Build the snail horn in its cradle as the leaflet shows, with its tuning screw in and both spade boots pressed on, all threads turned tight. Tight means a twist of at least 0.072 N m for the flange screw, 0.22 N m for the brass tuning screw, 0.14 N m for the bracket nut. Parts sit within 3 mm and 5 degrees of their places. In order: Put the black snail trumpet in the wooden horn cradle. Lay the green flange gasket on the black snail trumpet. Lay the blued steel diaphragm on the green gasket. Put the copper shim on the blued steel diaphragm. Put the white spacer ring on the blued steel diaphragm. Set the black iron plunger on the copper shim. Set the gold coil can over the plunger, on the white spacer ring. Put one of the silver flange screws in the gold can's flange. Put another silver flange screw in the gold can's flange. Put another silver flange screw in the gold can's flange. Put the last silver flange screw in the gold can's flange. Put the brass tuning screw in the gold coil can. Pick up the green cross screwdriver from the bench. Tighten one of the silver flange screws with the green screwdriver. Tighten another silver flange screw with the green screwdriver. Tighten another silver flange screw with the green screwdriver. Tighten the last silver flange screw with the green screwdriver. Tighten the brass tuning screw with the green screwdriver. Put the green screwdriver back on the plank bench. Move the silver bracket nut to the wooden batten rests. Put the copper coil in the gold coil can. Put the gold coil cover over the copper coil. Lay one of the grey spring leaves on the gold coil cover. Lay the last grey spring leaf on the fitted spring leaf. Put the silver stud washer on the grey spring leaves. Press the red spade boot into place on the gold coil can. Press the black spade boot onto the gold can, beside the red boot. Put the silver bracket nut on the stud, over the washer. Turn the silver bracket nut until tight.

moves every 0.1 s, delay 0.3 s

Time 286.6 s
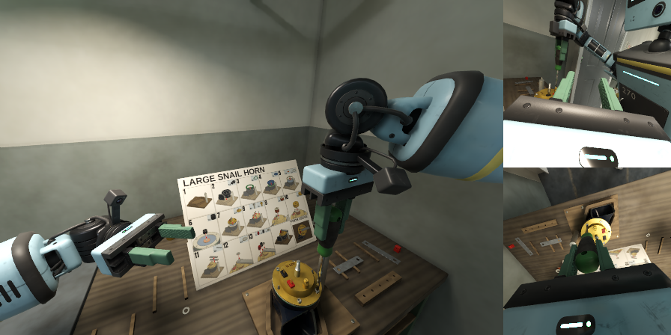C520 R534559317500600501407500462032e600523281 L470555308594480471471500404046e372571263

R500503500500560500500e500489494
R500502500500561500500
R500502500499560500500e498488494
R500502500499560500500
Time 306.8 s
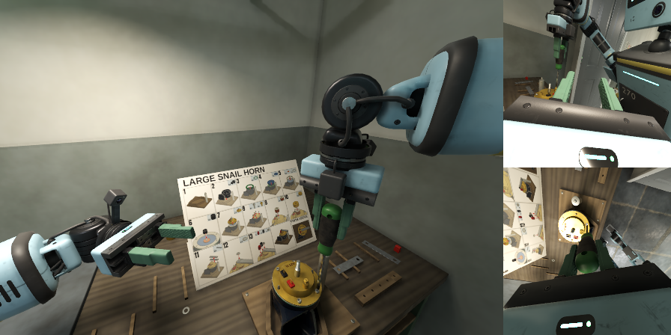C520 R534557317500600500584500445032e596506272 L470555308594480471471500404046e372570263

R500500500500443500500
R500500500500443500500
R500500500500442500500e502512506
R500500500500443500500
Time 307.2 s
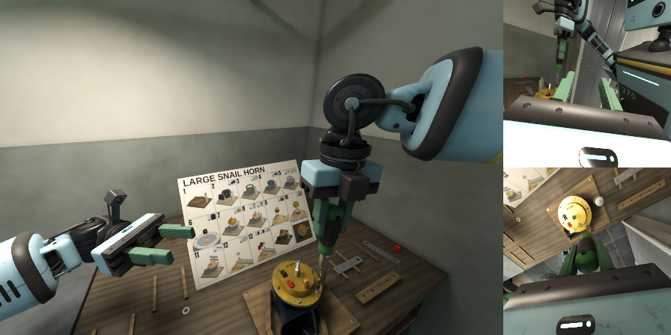C520 R534557317500600500596500527032e598512275 L470555308594480471471500404046e372570263

R500500500500443500500
R500500500500443500500e501510505
R501500500500443500500
R500500500500443500500
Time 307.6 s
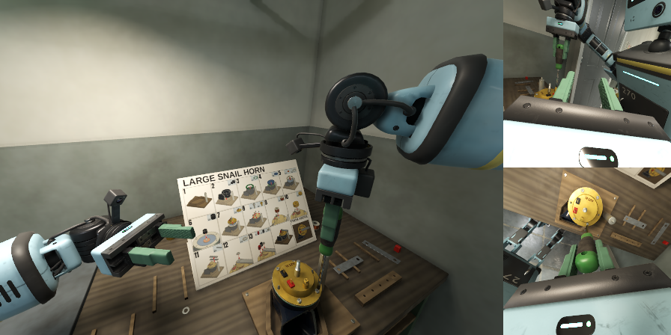C520 R534557317500600500542500591032e599517278 L470555308594480471471500404046e372570263

R500500500500443500500e500510505
R500500500501442500500
R500500500501442500500e499507504
R500500500500443499500
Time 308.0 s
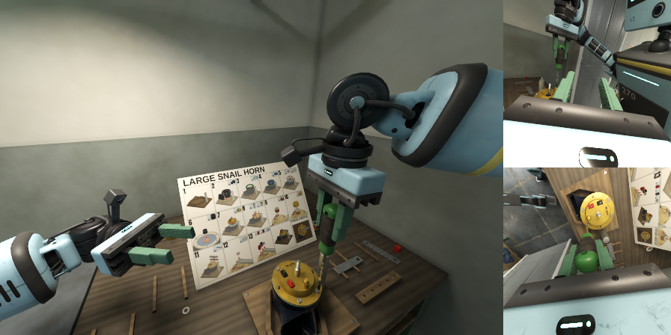C520 R534557317499600500460500592032e600522280 L470555308594480471471500404046e372570263

R500500500500443499500
R500500500500443500500
R500500500500447500500e499507503
R500500500500466500500
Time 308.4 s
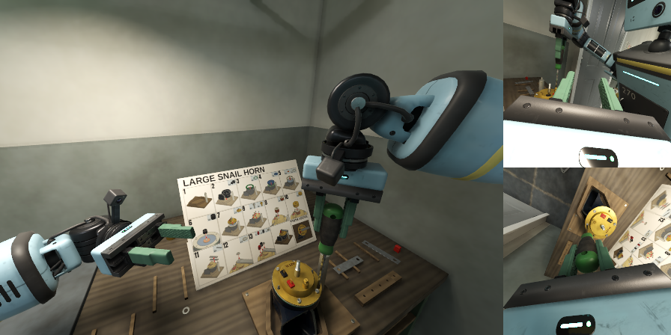C520 R534557317500600500402500519032e599527283 L470555308594480471471500404046e372570263

hold
R500499500500498500500
hold
hold
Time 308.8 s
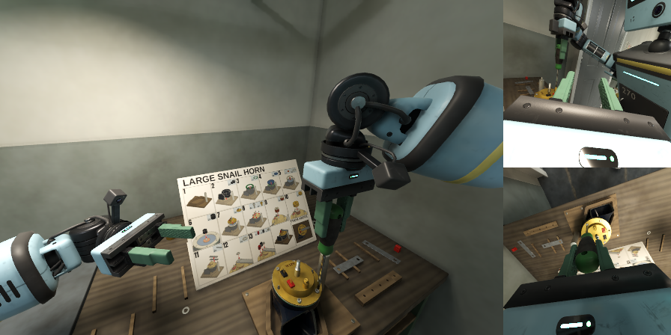C520 R534557317500600499408500460032e599529284 L470555308594480471471500404046e372570263

R500501500
R500502501e501495498
R500506501
R500508500501503500500
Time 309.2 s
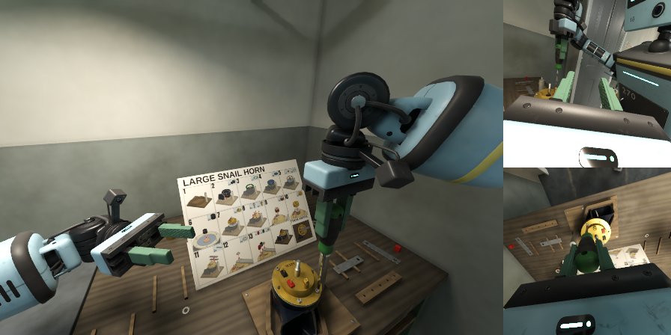C520 R534557317500600499409500458032e599529284 L470555308594480471471500404046e372570263

R500507499500516500500
R500503500500533500500
R500503500500547500500e501492496
R500503500499556500500
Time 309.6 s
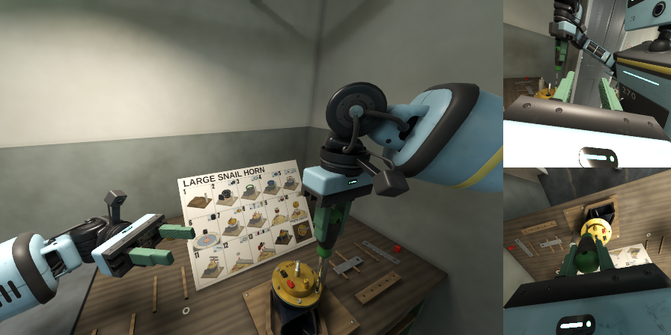C520 R534560317500600500407500462032e599529284 L470555309594480471471500404046e372571263

R500503500499560500500
R500503500499560500500e501490495
R500503500499560500500
R500503499499561500500
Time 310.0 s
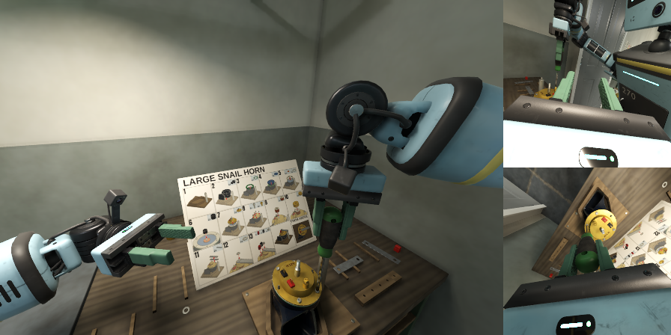C520 R534559317500600500406500533032e600525282 L470555308594479471471500404046e372570263

R500503499499560500500e500490495
R500503499499561500500
R500503499499561500500
R500503499499560500500e497488495
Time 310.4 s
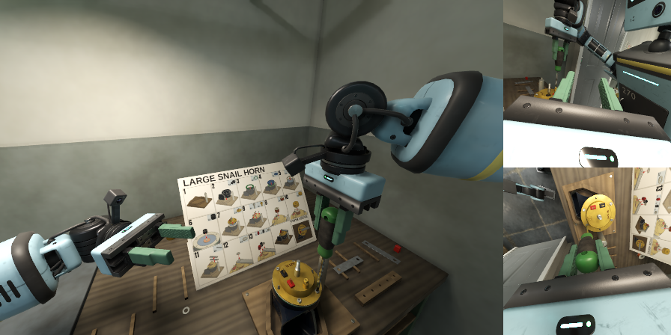C520 R534559317499600501477499597032e600520279 L470555308594479471471500404046e372570263

R500503500498560500500
R500503500498561500500e496487494
R499503499499561500500
R499503499499560500500
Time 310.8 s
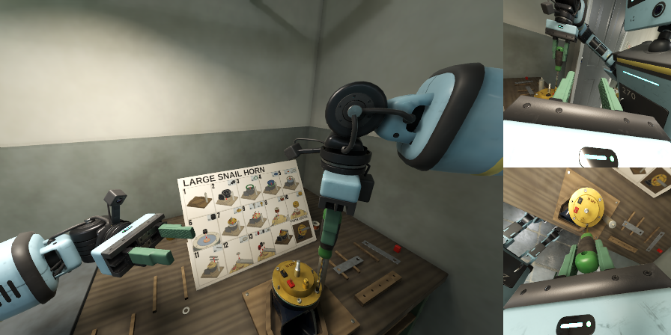C520 R534559317500600501552499585032e600516278 L470555308594479471471500404046e372571263

R499503499499560501500e496487493
R500503500499561501500
R499503500499561501500
R499503500499561501500e493485492
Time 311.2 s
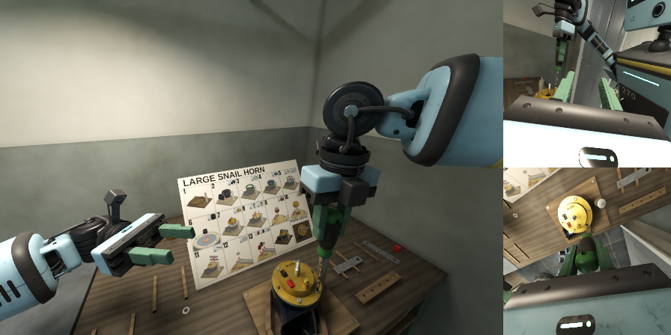C520 R534559317500600501599500512032e599511275 L470555308594479471471500404046e372570263

R499504500499560501500
R499503500499555501500
R499501500499532501500
R499498500499508501500e500501501
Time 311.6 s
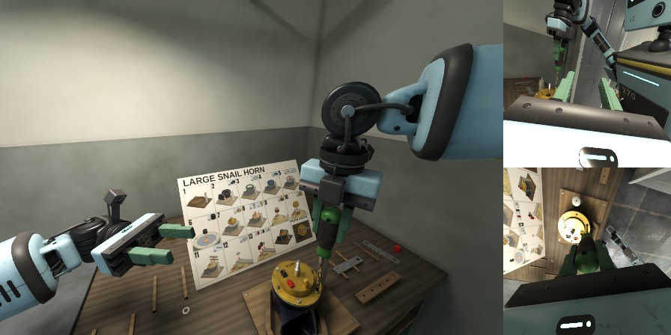C520 R534559317500600501572500430032e596505271 L470555308594480471471500404046e372571263

R499495499500498501500e503505503
R499493499500494501500e504506503
R500495500500476500500
R501499500500455499500
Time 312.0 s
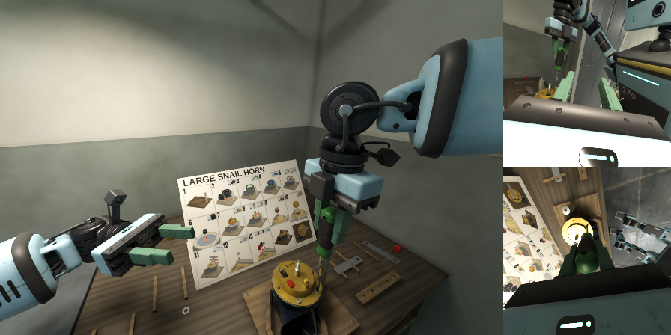C520 R534559317500600500541500409032e595502269 L470555308594479471471500404046e372570263

R500500500500445500500
R500500500500444500500
R500500500500443500500e504511506
R500500500500443500500
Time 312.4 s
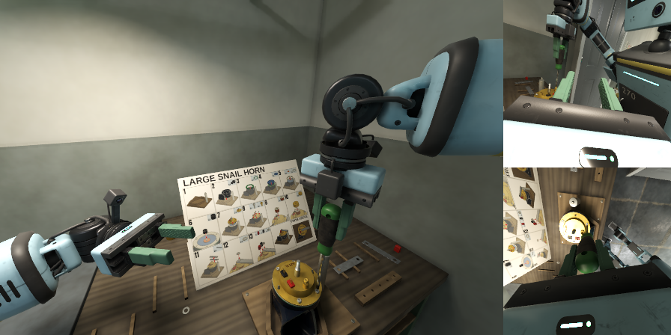C520 R534557317500600500577500437032e597506272 L470555308594480471471500404046e372570263

R500499500500443500500
R500500500501443500500
R500500499501443500500e502510505
R501500499500443500500
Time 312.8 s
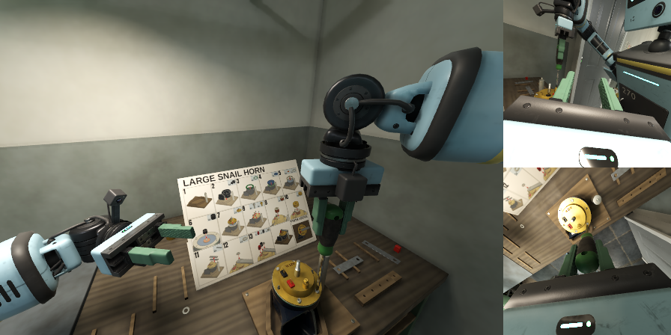C520 R534557317500600500599500517032e598511275 L470555308594480471471500404046e372570263

R501500500500443499500
R500500501500443500500e500510506
R500500500500443500500
R500500500500443500500
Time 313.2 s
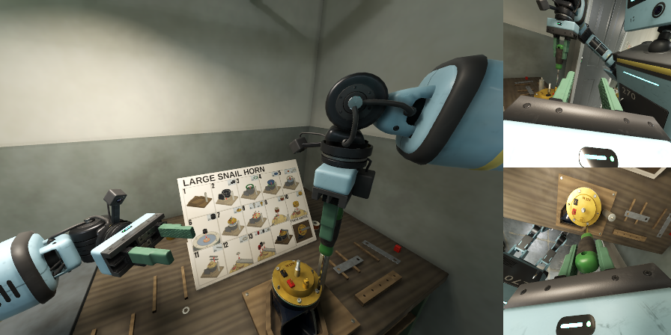C520 R534557317500600500552500585032e599516278 L470555308594480471471500404046e372570263

R500500500500443500500e500510505
R500500500500443500500
R500500500500443500500
R500500500501443499500e499508504
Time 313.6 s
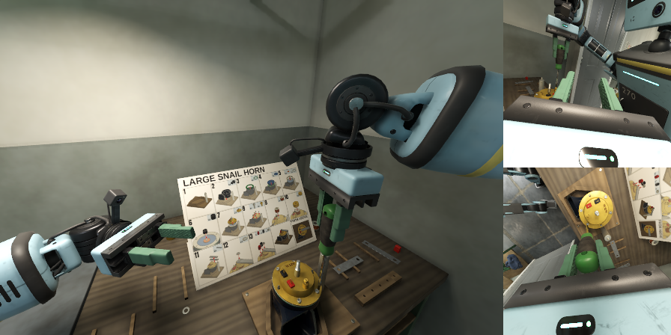C520 R534558317500600500470500595032e599522281 L470555308594480471471500404046e372570263

R500500500501442500500
R500500500500443500500
R500500500500443499500e498508504
R500499501500446499500
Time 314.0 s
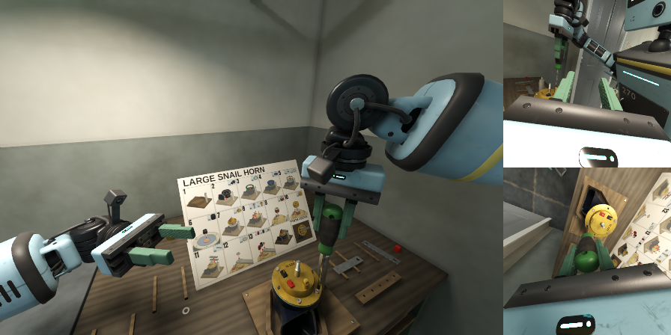C520 R534557317500600500408500539032e599526282 L470555308594480471471500404046e372570263

R500500500500466500500
R500500500500488500500
R500500500
R500500500500500500500
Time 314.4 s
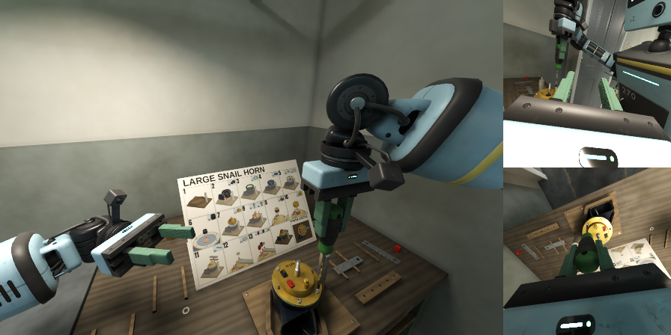C520 R534557317500600500407500462032e598529284 L470555308594479471471500404046e372570263

hold
R500500499e500494498
R499502499e501493497
R499505500
R500508500500502500500
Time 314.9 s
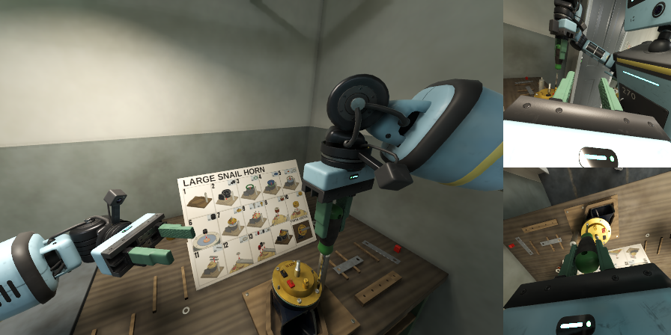C520 R534558317500600500409500458032e598530284 L470555308594479471471500404046e372570263

R501506500500516501500
R501503500499533501500
R500503500499547500500e501493497
R500503500499556500500
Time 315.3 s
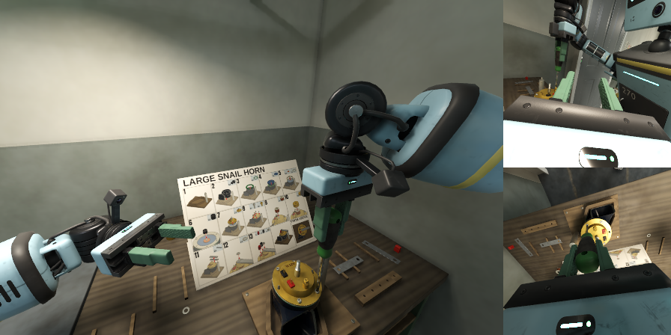C520 R534559317500600500407500462032e599529284 L470555308594480471471500404046e372570263

R500503500499559500500
R500503500499561500500e501490495
R500503500499560500500
R500503500499561500500
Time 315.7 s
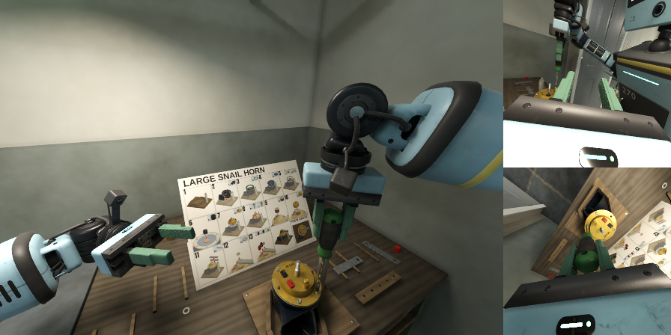C520 R534560317499600500406499533032e600527283 L470555309594479471471500404046e372571263

R500503500499561500500e500490495
R500503499499560500500
R500503499499560499500
R500503499499561500500e498487494
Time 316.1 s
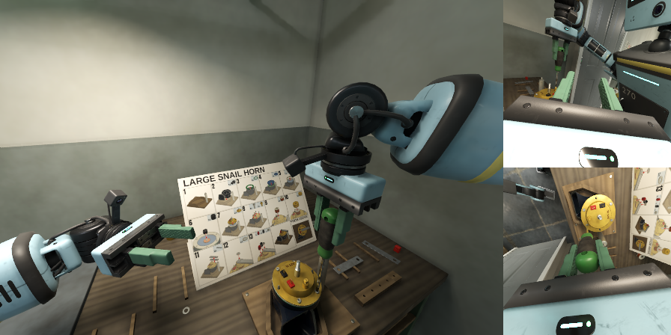C520 R534560317499600501466499594032e600523281 L470555308594479471471500404046e372571263

R500503500498561500500
R500503500498559500500
R500503499499545500500
R500500500500479500500e501503501
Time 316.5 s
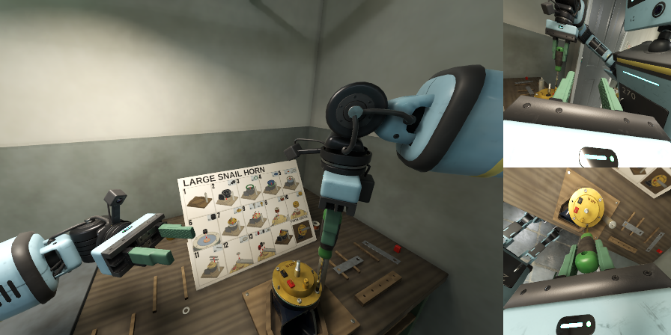C520 R534560317499600501552499585032e600517278 L470555308594479471471500404046e372571263

R500500501500463500500
R500500501
hold
hold
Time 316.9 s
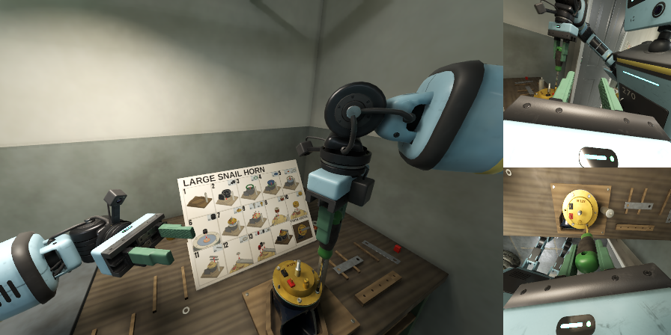C520 R534559317500600502570499572032e600515277 L470555308594479471471500404046e372570263

R500500499499505500500
R500500499499512500500
R500500500499515500500
R500500500499514499500
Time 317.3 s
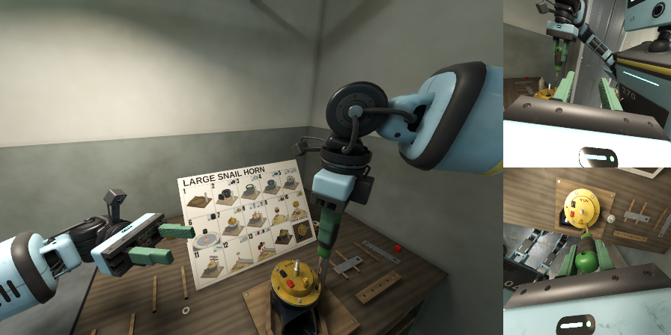C520 R534559317499600502564499577032e600516277 L470555308594479471471500404046e372570263

R501500499499509499500
hold
hold
R500500500500501500500
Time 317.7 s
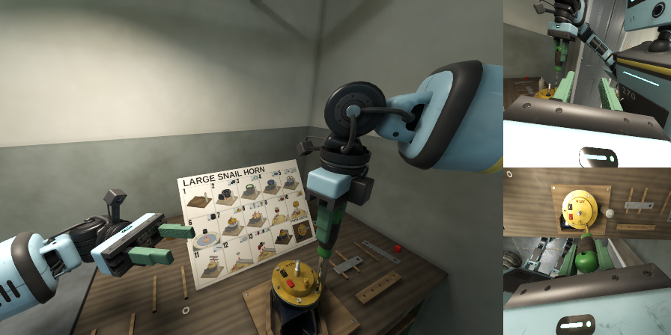C520 R534559317500600501578499563032e600515277 L470555308594480471471500404046e372570263

hold
R500500500500500500500
R500500500500496500500
R500500500500493500500
R500498500500495500500
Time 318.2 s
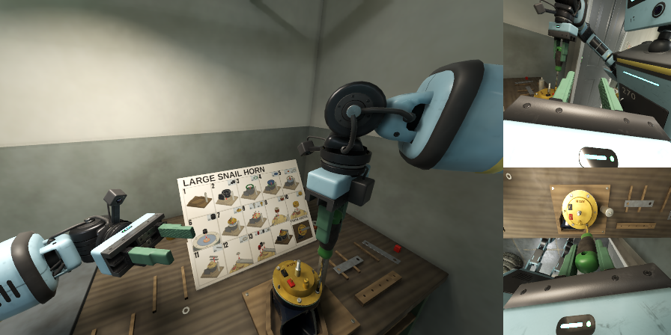C520 R534559317500600501578499562032e600515277 L470555308594480471471500404046e372570263

R500496500500498500500
R500493500
R500493500
R500495500
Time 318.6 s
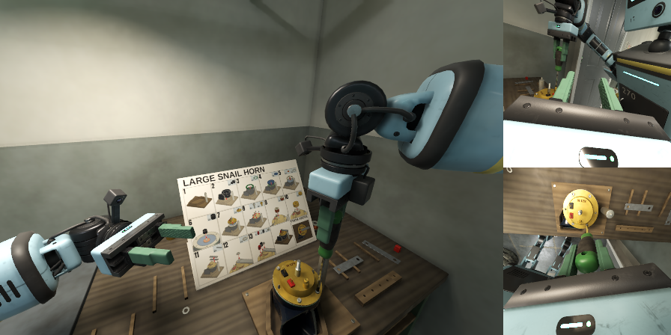C520 R534559317500600501574499567032e600515277 L470555308594479471471500404046e372570263

hold
hold
hold
R500494500500495500500
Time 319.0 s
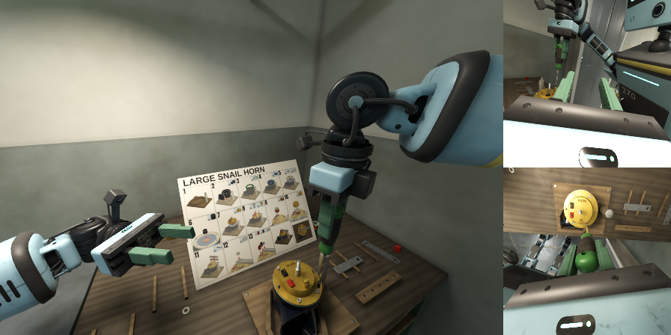C520 R534557317500600501574499567032e599514277 L470555308594479471471500404046e372570263

R500488500500488500500
R500487500500475500500
R499491500500461500500e498502503
R499492500500454500500e498503503
R499492500500452500500e497505505
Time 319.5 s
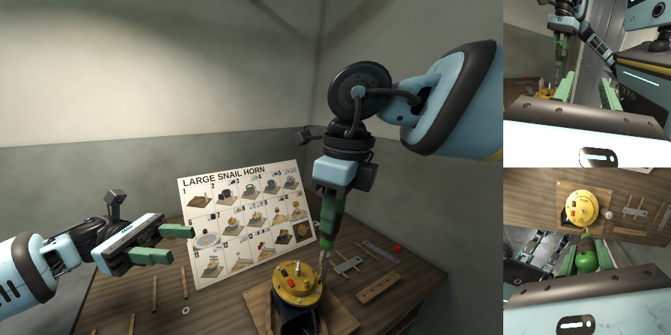C520 R534553317500600501564499577032e599514277 L470555308594479471471500404046e372570263

R499493500500452499500e496506506
R498492500500452499500e496505505
R497493500500452500500e495506506
R496493500500451500500e494505506
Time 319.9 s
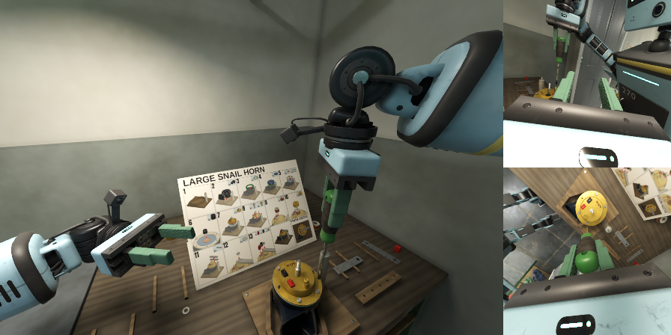C520 R534550317499600500501500600032e598516278 L470555308594480471471500404046e372571263

R495494500500451499500e494497501
R494495500500451500500e494495500
R493496500501451500500e494501503
R494497501501452500500e494498502
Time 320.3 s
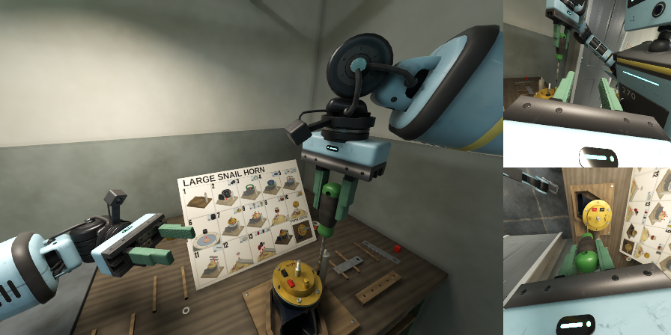C520 R533547317499600500434500576032e596518281 L470555308594480471471500404046e372571263

R494499501500451499500e494499502
R493500500500452499500e494501503
R494503500500456500500e496498501
R496503501500464500500e499498499
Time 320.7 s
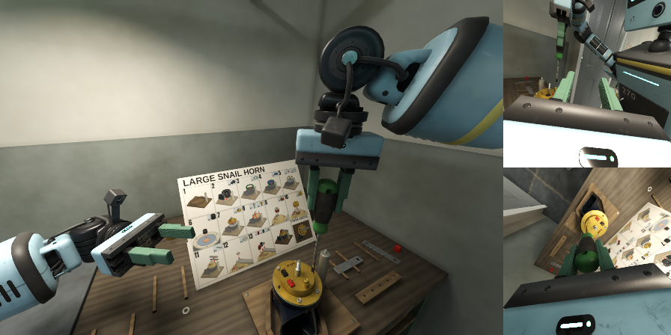C520 R530545317500600500401500513032e593517281 L470555308594480471471500404046e372571263

R499506500501479500500
R500509500
R500505500500499500500
hold
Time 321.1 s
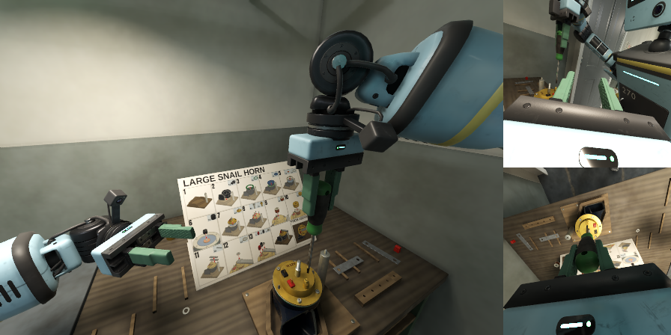C520 R528547318500600500411500455032e591516282 L470555308594479471471500404046e372570263

hold
hold
R500502500
R501504500
R501508500500503500500
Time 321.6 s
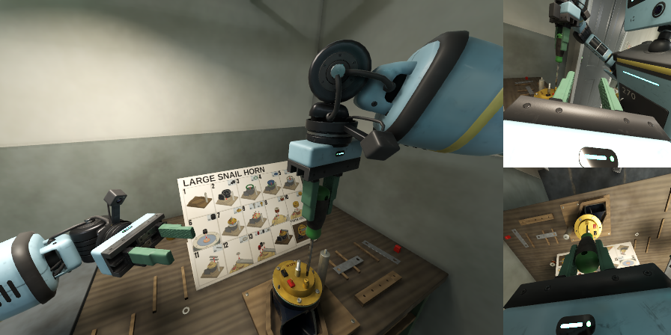C520 R528549317500600500412500453032e592518282 L470555308594479471471500404046e372570263

R500511500500507501500
R500508500500520501500
R500503500500534500500e501493496
R500503500499547500500
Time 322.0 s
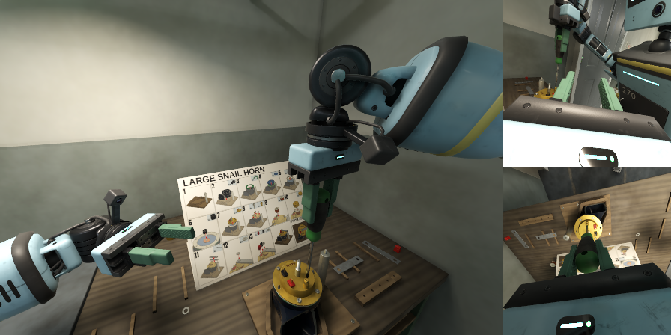C520 R528551317500600500410500456032e593519282 L470555308594480471471500404046e372570263

R500503500499556500500
R500503500499560500500e499488493
R500503500499560500500
R500503500499560500500
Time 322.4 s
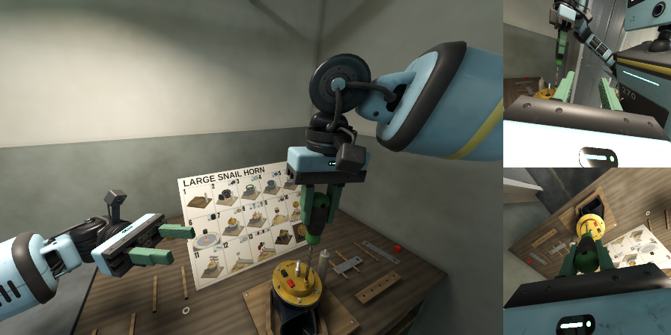C520 R528552318499600500400499499032e593517281 L470555309594480471471500404046e372571263

R500503500499560500500e498487492
R500503500499560500500
R500503499499560499500
R500503499499561499500e495485491
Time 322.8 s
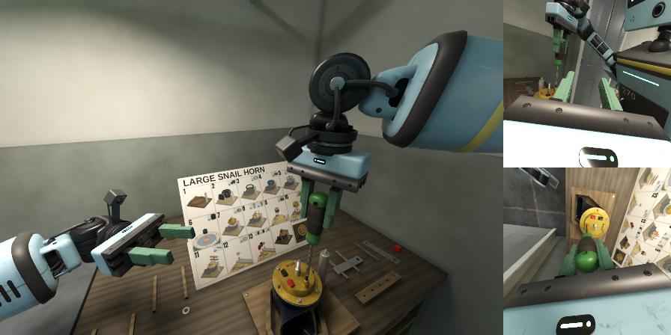C520 R528552317499600501437499577032e593512278 L470555308594479471471500404046e372570263

R500503500499561500500
R500503500499561500500
R500503500499560500500e492485491
R500503499499560500500
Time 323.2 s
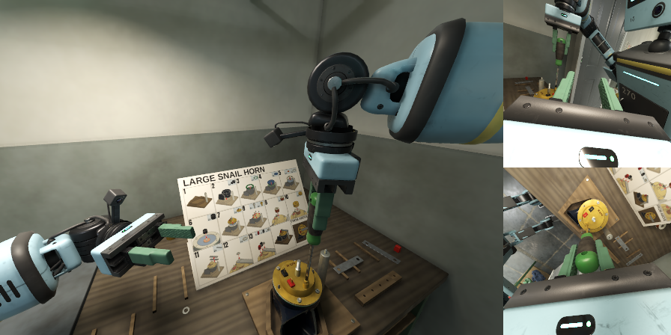C520 R528552317500600501521499598032e592506274 L470555308594479471471500404046e372570263

R499503499499560500500e490484489
R499504500499559500500
R499504500499558500500e492491494
R500504500499557500500e497497499
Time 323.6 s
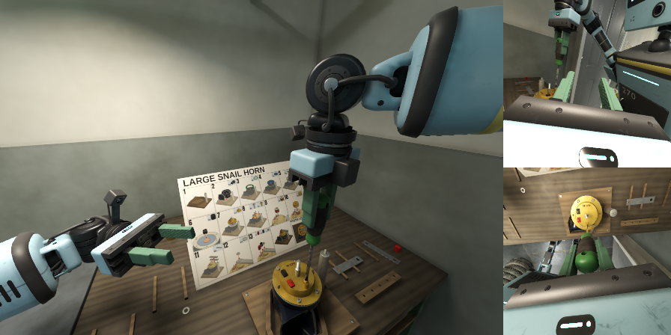C520 R528552318500600501590500545032e589500270 L470555308594479471471500404046e372571263

R500504500499558501500e499500501
R500504500499558501500e500502501
R500504500499557501500e500502502
R500504500499540500500e500501502
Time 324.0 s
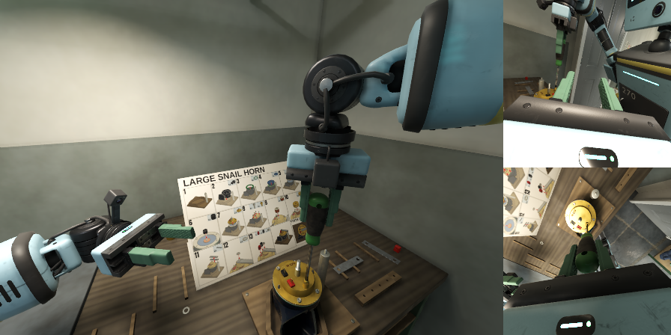C520 R528552318501600501592500461032e586495267 L470555308594479471471500404046e372571263

R500504500499517500500
hold
hold
R500501500499496500500
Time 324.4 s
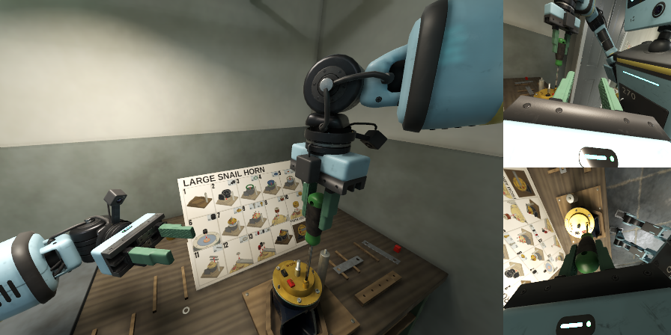C520 R528552318500600501540500408032e586495267 L470555308594480471471500404046e372570263

R500498500499493500500e503506505
R500494500
R500491499500494500500
R499493499500476500500
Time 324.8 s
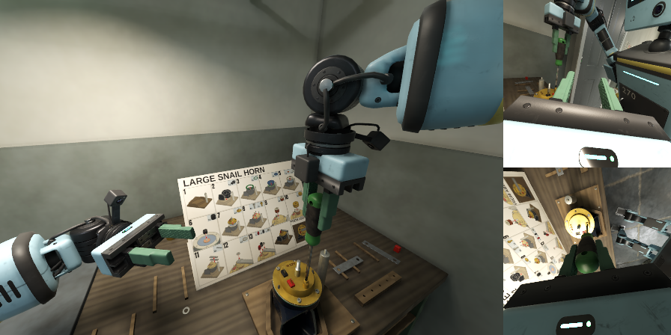C520 R528552318500600500539500408032e586495267 L470555309594480471471500404046e372571263

R499497500500455500500
R501500501500445500500
R501500500500443500500e507513509
R500500499500443500500
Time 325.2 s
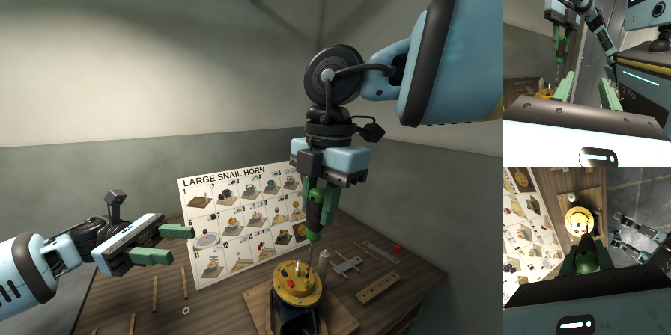C520 R528549317500600500563499422032e588499270 L470555308594480471471500404046e372571263

R500500500501443500500
R500501500500443500500e504513508
R500500500500443500500
R500500500500442500500
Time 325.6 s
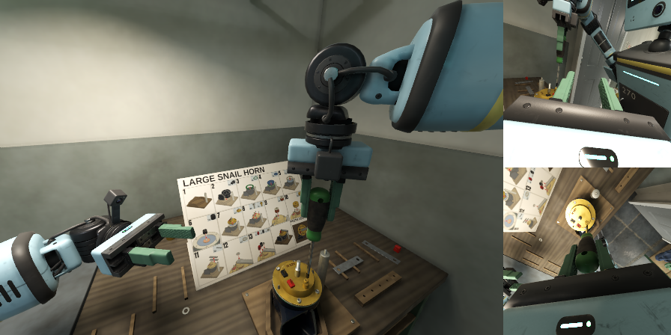C520 R528549317500600500599500485032e590503273 L470555308594480471471500404046e372571263

R500500500500442500500e503512507
R500500500500443500500
R500499500500443500500
R500500500500443500500e502511506
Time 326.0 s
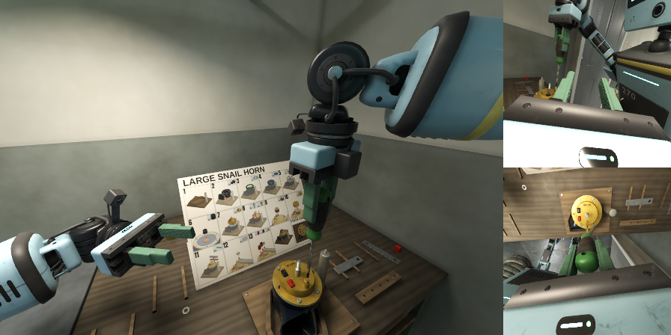C520 R528549317500600500576500565032e592509277 L470555308594479471471500404046e372570263

R501500500501443500500
R500500500501443500500
R500500500500443500500
R500500500500443499500e498509506
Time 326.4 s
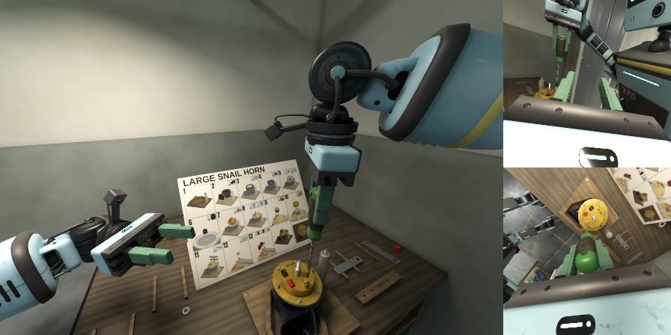C520 R528549317500600500500500600032e592514280 L470555308594480471471500404046e372570263

R500500500500442499500
R500500500500442500500
R500500500500443500500e498509505
R500500500500443500500
